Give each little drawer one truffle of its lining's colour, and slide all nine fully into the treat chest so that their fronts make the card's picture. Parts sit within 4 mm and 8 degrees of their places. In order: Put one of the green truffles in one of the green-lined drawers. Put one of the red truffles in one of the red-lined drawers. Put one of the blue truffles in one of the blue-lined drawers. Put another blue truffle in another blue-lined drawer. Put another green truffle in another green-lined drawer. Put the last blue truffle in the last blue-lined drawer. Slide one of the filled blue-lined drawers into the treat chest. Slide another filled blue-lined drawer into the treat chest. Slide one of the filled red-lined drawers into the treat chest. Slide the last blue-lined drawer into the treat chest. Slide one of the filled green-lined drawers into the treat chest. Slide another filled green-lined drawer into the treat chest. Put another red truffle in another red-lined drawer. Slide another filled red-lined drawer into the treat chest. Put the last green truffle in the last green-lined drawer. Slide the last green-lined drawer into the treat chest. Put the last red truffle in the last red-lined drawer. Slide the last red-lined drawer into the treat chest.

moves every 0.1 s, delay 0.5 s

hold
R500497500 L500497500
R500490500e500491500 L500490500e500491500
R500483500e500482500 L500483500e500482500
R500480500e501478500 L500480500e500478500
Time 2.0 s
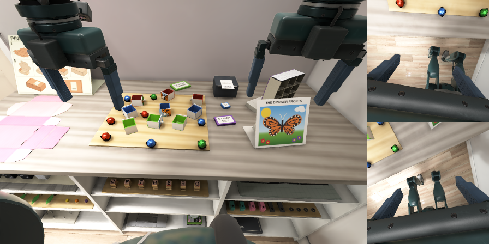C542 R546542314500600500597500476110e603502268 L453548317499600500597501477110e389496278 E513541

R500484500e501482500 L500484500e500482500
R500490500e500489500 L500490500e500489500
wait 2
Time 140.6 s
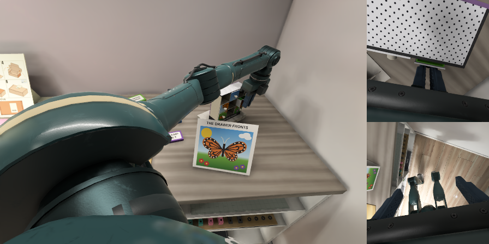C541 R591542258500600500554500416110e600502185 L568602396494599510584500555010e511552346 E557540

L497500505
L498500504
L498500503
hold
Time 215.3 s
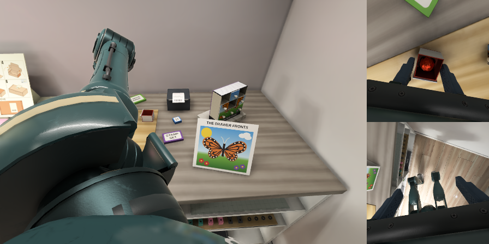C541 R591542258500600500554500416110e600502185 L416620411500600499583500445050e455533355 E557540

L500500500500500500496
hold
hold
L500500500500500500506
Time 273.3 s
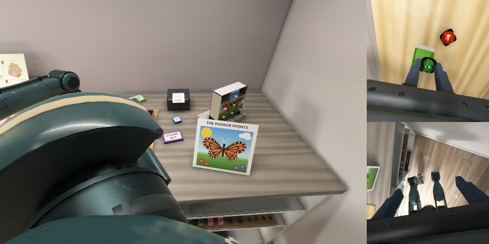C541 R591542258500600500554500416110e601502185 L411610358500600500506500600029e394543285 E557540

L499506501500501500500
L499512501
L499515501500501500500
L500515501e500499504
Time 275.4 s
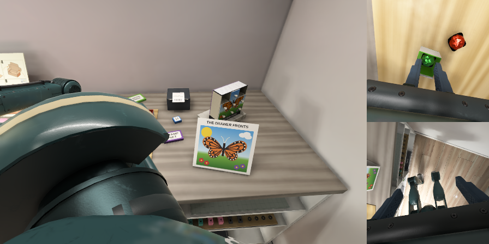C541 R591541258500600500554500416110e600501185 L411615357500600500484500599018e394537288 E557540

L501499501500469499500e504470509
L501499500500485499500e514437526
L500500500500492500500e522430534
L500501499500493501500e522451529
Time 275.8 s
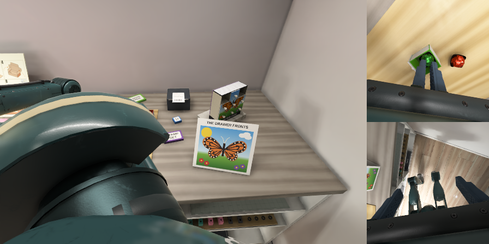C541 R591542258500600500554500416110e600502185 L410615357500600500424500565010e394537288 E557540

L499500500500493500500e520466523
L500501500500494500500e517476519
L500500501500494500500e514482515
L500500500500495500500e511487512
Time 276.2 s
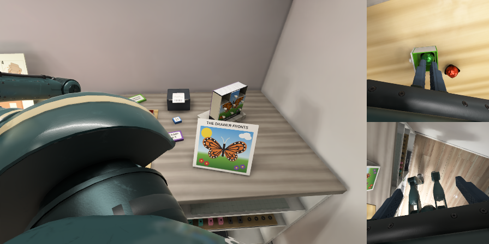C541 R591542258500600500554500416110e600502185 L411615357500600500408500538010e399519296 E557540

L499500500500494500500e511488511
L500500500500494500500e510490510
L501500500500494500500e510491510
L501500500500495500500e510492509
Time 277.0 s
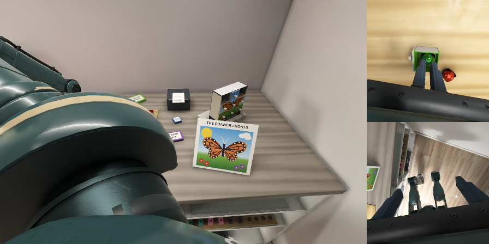C541 R591542258500600500554500416110e601502185 L410616357500600500402500521010e411503309 E557540

L500500500500495500500
hold
hold
Le502499502
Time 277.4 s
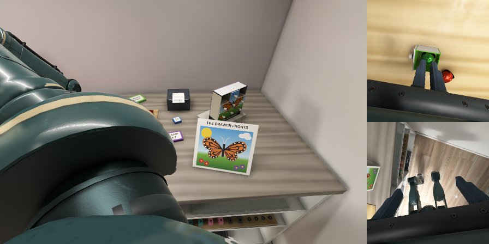C541 R591542258500600500554500416110e601502185 L411616357500600500401500512010e415501312 E557540

L499502500
L499504499e503500505
L500505499e504500506
L500505499e504500507
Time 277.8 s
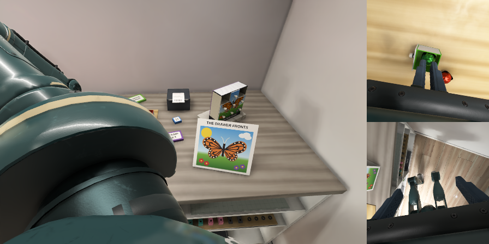C541 R591542258500600500554500416110e601502185 L411616357500600500400500508010e416500313 E557540

L500505500e502501505
Le501502503
L500502500
L500500500
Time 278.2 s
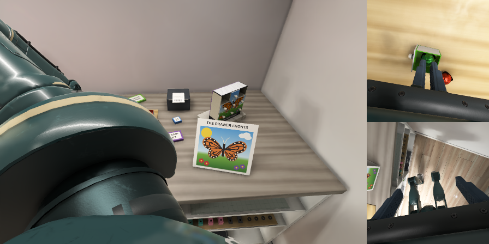C541 R591542258500600500554500416110e601502185 L410617357500600500400500508010e417500315 E557540

hold
hold
hold
hold
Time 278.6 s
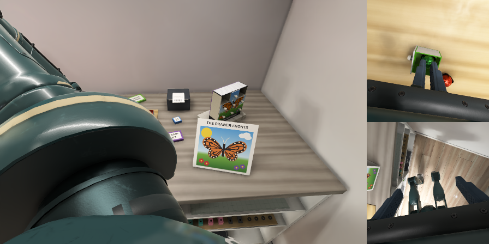C541 R591542258500600500554500416110e600502185 L410618357500600500400500508010e418500317 E557540

hold
L501500500
L502501499
L503501498
L503500498
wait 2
L500497500
L500494500
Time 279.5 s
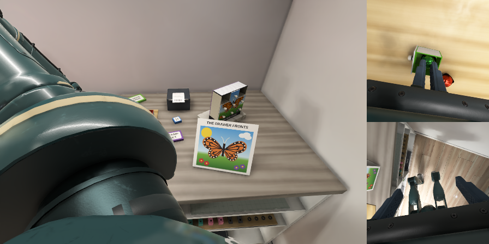C541 R591542258500600500554500416110e600502185 L411618357500600500400500508011e418500317 E557540

L500492500
L501492500500504500530
L500494500500522500500
L500498500500543500500
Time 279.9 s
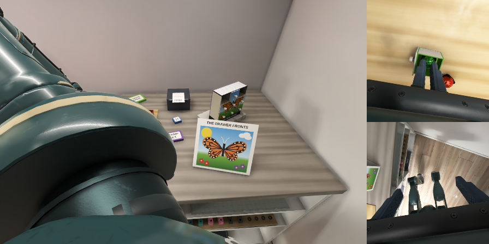C541 R591542258500600500554500416110e601502185 L411618356500600500400500508010e418499317 E557540

L499500500500554500500
L500500500500556500500
L500500500500555500500
L500500500500552500500
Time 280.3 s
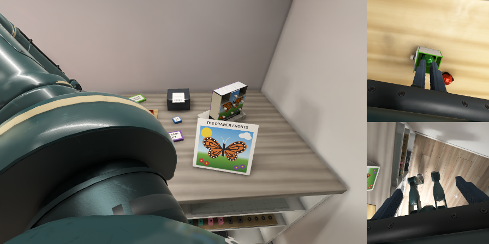C541 R591542258500600500554500416110e600502185 L411615356500600500401500513016e418498314 E557540

L499500500500534500500
hold
L500500500
hold
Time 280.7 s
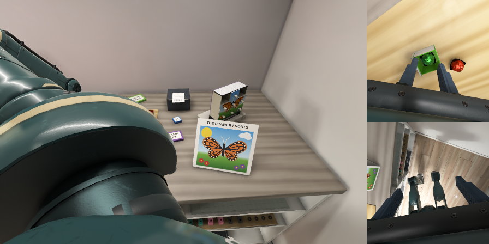C541 R591542258500600500554500416110e601502185 L411615356500600500437500578040e411502308 E557540

hold
hold
hold
L501501500500504500500
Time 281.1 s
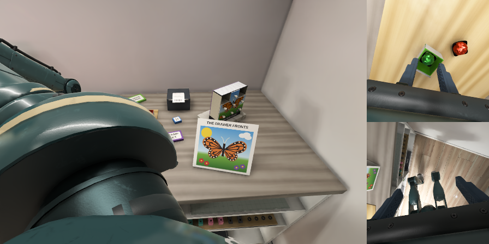C541 R591542258500600500554500416110e600502185 L411615356500600500472500596040e409504306 E557540

L501501500500522500500
L500500500500541500500
L500500500500551500500
L500500500500554500500
L500500500500554500500
L500500500500554500500
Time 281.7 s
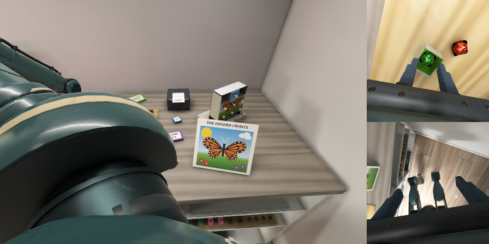C541 R591542258500600500554500416110e600502185 L412615356500600500477500597040e408505305 E557540

L500500500500554500500
L500500500500554500500
L499500500500554500500
L500500500500550500500
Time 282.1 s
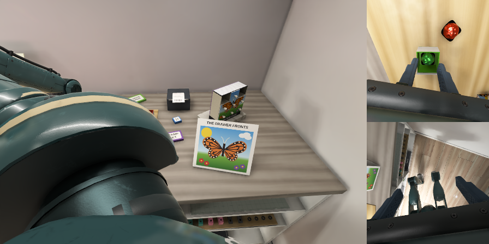C541 R591542258500600500554500416110e601502185 L412615356500600500547500588040e404510301 E557540

L500500500500532500500
L500500500500513500500
hold
L500500500
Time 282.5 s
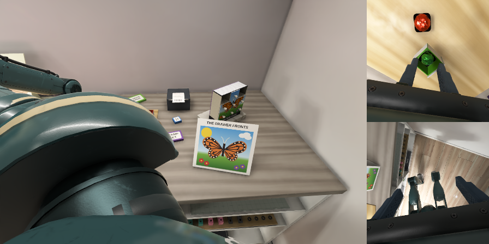C541 R591542258500600500554500416110e601502185 L412615357500600500595500530040e401515297 E557540

L500500500500499500494
L501498500502495500500
L502496500505490500500
L503495500506486500500
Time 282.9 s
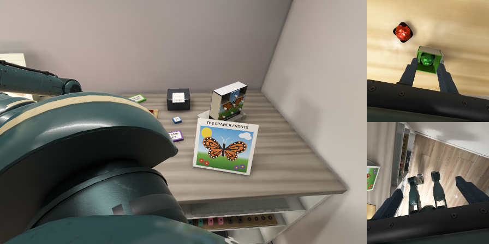C541 R591542258500600500554500416110e601502185 L411615356500600500600500492040e400516297 E557540

L504497500506484500500e500494491
L505499500506483501500e501494494
L505499500506482501500
L504499499506482501500
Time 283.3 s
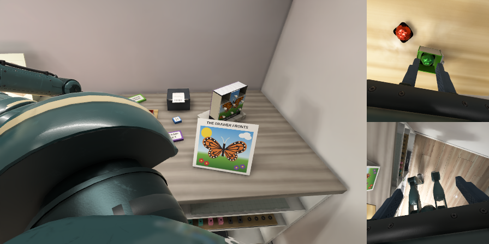C541 R591542258500600500554500416110e601502185 L412614356500600502600500496034e400515295 E557540

L504500500506482502500
L504500500505482502500
L505500500505483502500
L505500500505483503500
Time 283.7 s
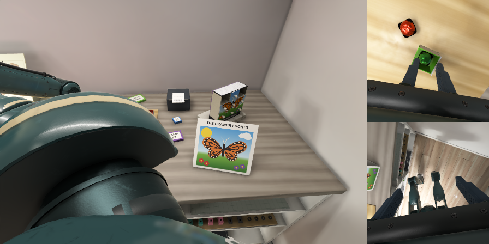C541 R591542258500600500554500416110e601502185 L414614356498599510598500519034e401512293 E557540

L505500500505482503500
L505500500505482503500
L504500499504482503500e499504505
L504500500504482504500e498507506
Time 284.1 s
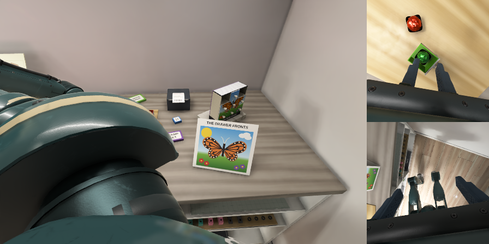C541 R591542258500600500554500416110e601502185 L415613356492598517590500544034e403508294 E557540

L504501500504482504500
L505501500504482504500
L505500500504482504500
L505500500503482505500
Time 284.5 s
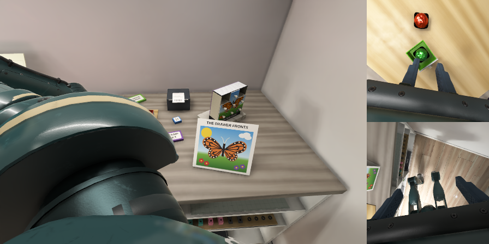C541 R591542258500600500554500416110e601502185 L417613356483596521576500564034e404507297 E557540

L505500499502482505500
L505500500502482505500
L504500499502482505500
L504500500502482505500
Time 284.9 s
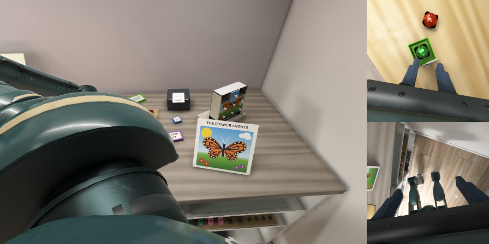C541 R591542258500600500554500416110e601502185 L419613356472594520557500582034e404510301 E557540

L504501500501483505500
L504501500501485505500
L503500499501488504500e504509513
L502499499500493502500
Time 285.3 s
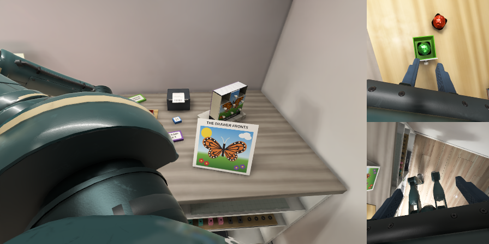C541 R591542258500600500554500416110e601502185 L421613356460591515535500594034e405513308 E557540

hold
hold
hold
L498507500500500500484
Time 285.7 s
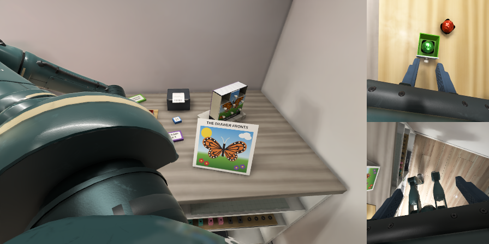C541 R591542258500600500554500416110e600502185 L423614356451587506512500599034e407517315 E557540

L497513500
L496517500
L496518500
L497516500
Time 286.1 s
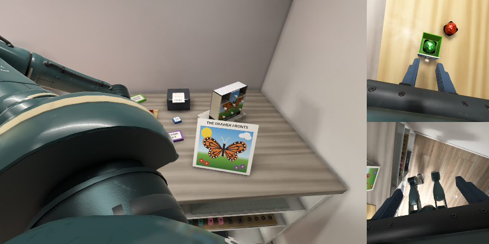C541 R591542258500600500554500416110e601502185 L423613356451587504508500600034e407517315 E557540

L498514500
L498509500
L499504500
hold
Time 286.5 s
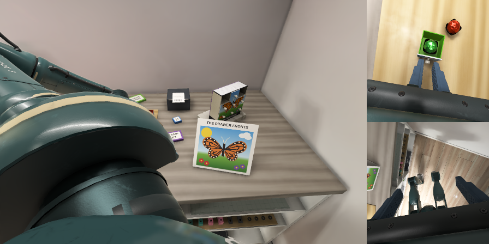C541 R591542258500600500554500416110e601502185 L421620356450587504508500600018e408519318 E557540

hold
L500500500500500501482
hold
L500500500500500500500
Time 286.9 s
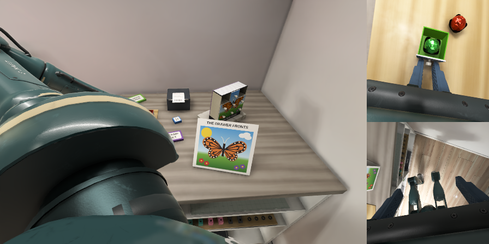C541 R591542258500600500554500416110e601502185 L421624356450587504508500600018e409521321 E557540

L500500500
hold
hold
Le495506496
Le491512492
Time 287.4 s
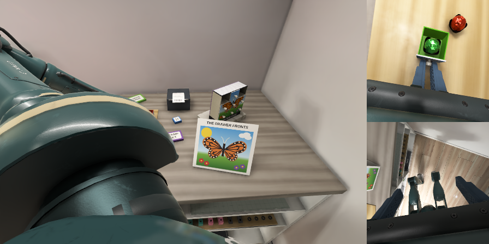C541 R591542258500600500554500416110e601502185 L421624356450586504508500600010e409521321 E557540

Le488517488
Le488519487
Le489519488
Le490520488
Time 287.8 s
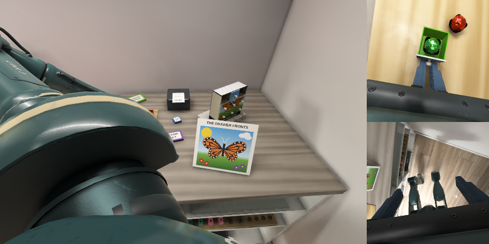C541 R591542258500600500554500416110e600502185 L421624356450586504508500600010e408522320 E557540

Le491521488
Le491524486
Le492522487
Le494520489
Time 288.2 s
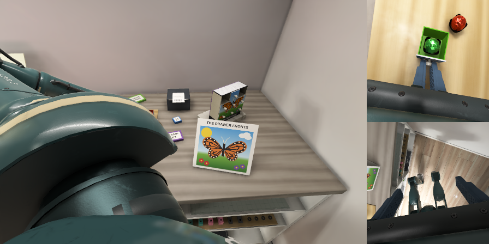C541 R591542258500600500554500416110e601502185 L421624356450587504508500600010e404529315 E557540

hold
hold
hold
hold
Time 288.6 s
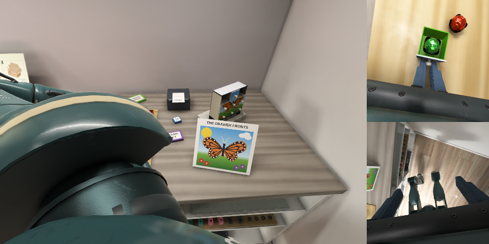C541 R591542258500600500554500416110e600502185 L421624356450587504508500600010e400539310 E557540

L501489500500502500500
L505478501500505500500
L515471502500510500500
L526470504500514501500
L535472506500517501500
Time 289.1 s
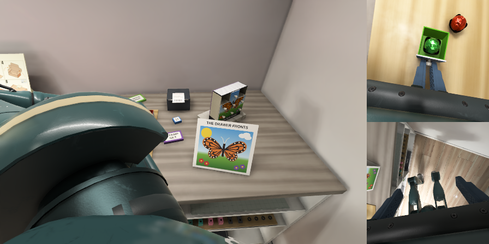C541 R591542258500600500554500416110e601502185 L421624356450587504508500600010e399541309 E557540

L540475507500519501500e506501516
L544477507500520500500e510505521
L547477507500519500500e514506527
L549479506500516500500
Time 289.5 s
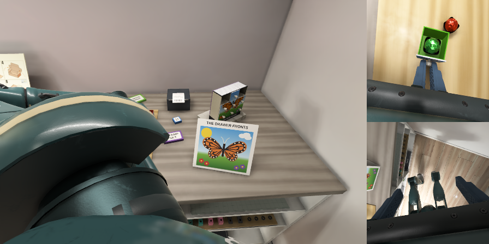C541 R591542258500600500554500416110e601502185 L425615357451587509518500598010e399538307 E557540

L550480505500514500500
L549482504500511500500
L548484503500509500500
L547486503500507500500
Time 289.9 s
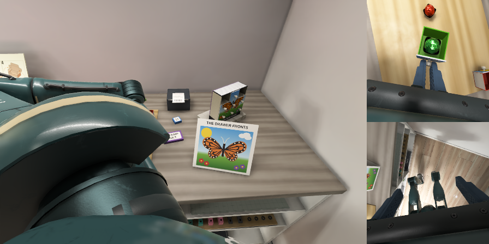C541 R591542258500600500554500416110e601502185 L442604359455586522544500590010e403539316 E557540

L548487503500507500500
L551486502500506500500
L551487501500505500500
L540490500500504500500
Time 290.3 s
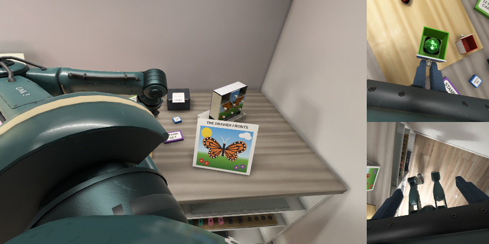C541 R591542258500600500554500416110e601502185 L463596361459586531560500580010e413541331 E557540

Re500500501 L525494501e524495513
L516495501501501500500e516492508
L516495502501501500500
L517496501500502500500
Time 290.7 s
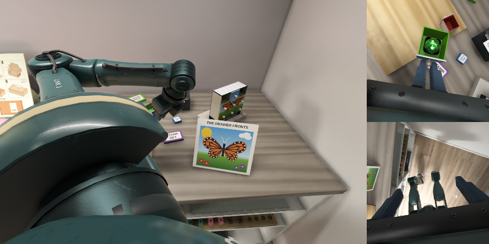C541 R591542258500600500554500416110e601502185 L483590362462586534567500574010e431542347 E557540

L516497500
L518495500500502500500
L531491501500503500500
L547488502500504500500
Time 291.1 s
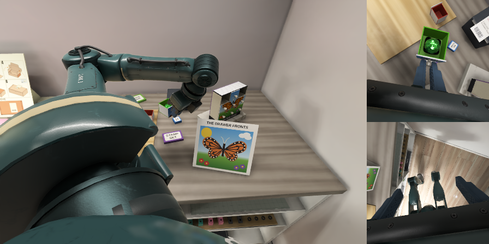C541 R591542258500600500554500416110e601502185 L495587362463586536570500572010e440540351 E557540

L556487501500505500500e552480510
L557487502500505499500e552473504
L556487504500505499500e551468498
L555490506500504500500e552465492
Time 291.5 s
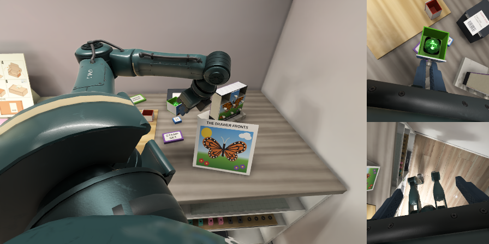C541 R591542258500600500554500416110e601502185 L501586362464586537571500570010e449538354 E557540

L552492508501503500500e548473490
L547495510501503499500e543486490
L541499511e537496491
L536501512e533499491
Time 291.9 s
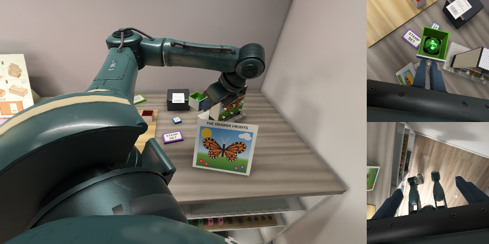C541 R591542258500600500554500416110e601502185 L524580363466586538576500565010e471528356 E557540

L532503512
L528505513
L525506513
L523506514
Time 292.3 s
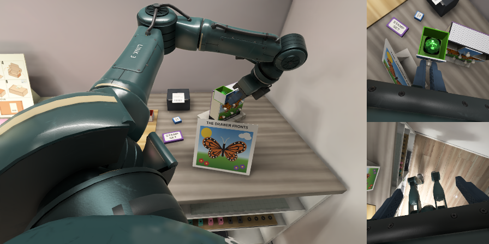C541 R591542258500600500554500416110e601502185 L545577367468586540578500562010e490520352 E557540

L522507514500500500500
L521507514
L519508513
L516509513
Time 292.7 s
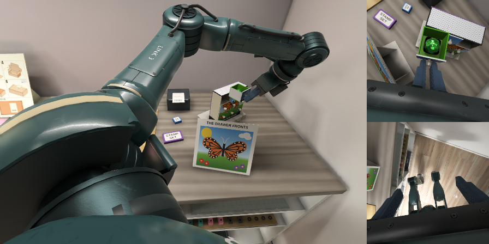C541 R591542258500600500554500416110e601502185 L558579372468586540579500562010e502522349 E557540

L514511514500501500500
L512512514500502500500
L509514513500503500500
L506514513501504499500
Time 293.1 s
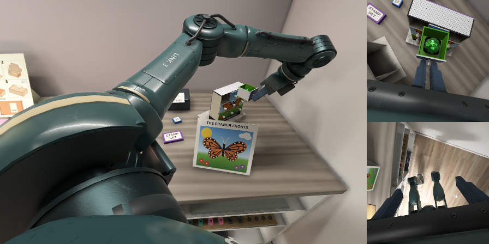C541 R591542258500600500554500416110e601502185 L567581378468586540578500562010e512526345 E557540

L502514511501505499500
L499513509500505500500
L498508505500503500500
L499503502
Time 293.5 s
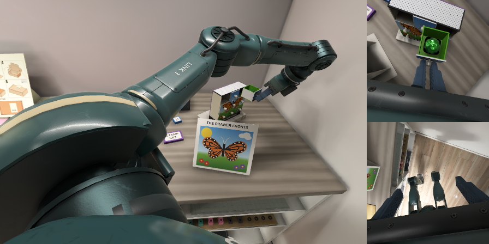C541 R591542258500600500554500416110e601502185 L573586383468586540579501561010e518531341 E557540

hold
hold
hold
hold
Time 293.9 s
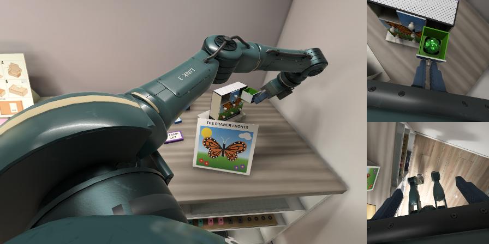C541 R591542258500600500554500416110e601502185 L573592388472586543583500555010e518534342 E557540

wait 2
L500499501
L499499502500501500500
L497499504
L496499505
L497499505
L497500505
